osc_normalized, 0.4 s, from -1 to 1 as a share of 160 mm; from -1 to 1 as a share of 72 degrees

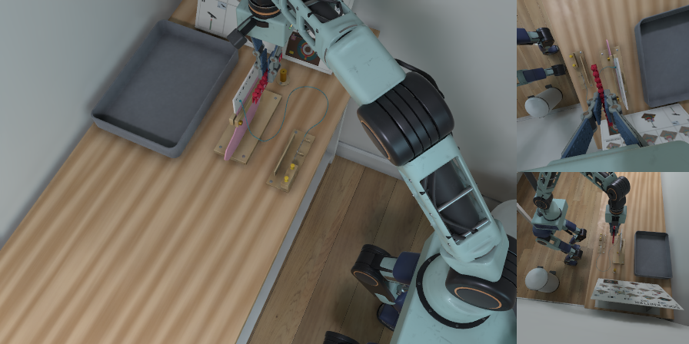R 539 -223 1028, 0 0 -100, 100 2 0, 8. Base. Camera 262 346 1825, 22 -39 -89, -90 -44 -3

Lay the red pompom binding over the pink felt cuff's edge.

[0.044, -0.003, 0.002, 0.003, -0.037, -0.001, 1.00, 0.000, 0.000, 0.000]
